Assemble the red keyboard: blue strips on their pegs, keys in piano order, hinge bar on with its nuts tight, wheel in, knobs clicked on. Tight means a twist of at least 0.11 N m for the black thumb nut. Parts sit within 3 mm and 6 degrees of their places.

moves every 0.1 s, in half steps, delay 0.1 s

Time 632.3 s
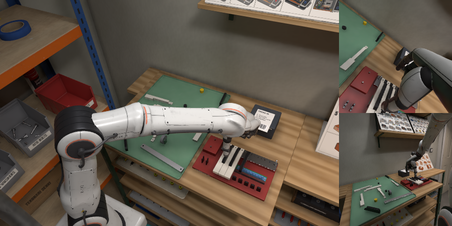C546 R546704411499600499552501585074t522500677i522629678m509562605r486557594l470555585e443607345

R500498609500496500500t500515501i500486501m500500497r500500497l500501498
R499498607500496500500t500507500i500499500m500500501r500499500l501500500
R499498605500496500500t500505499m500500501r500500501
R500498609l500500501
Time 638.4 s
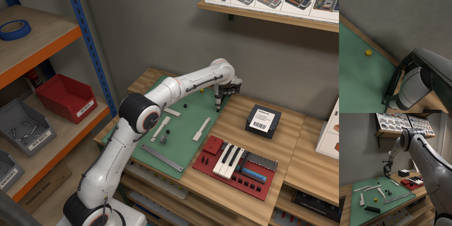C546 R547723483498600495544506589053t521516677i521618678m509561600r486557589l470556580e467634382

Rt501510499i501490499r500500496l501501497
Rm500500496r500501496l500501497
R498482498m500500496r500501496l500501497
R498460498
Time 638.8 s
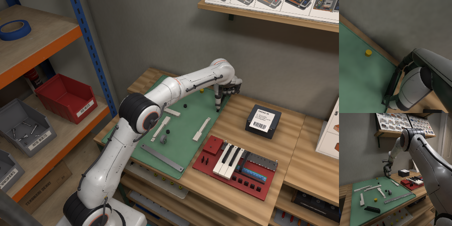C546 R547722483497600495544506589053t521516676i522618678m509562595r486558584l470558576e467634382

R498434486500510500500i500490500m500500496r499501496l500501497
R499422464500524500500
R492428455500538500500m500501497r499501497l500501498
R482452456500548500500m500502498r500502498l500501498
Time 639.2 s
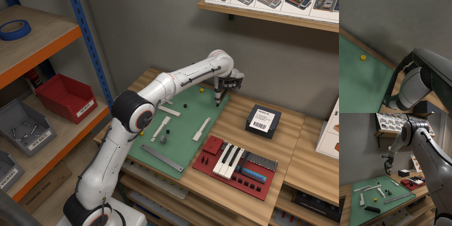C546 R546706476496600497563505578053t521516676i521618678m509562590r486558580l469559573e461626377

R473472459498556500500
R469480462498558500500
R469484460496558501500r499502499
R470486453496560501500
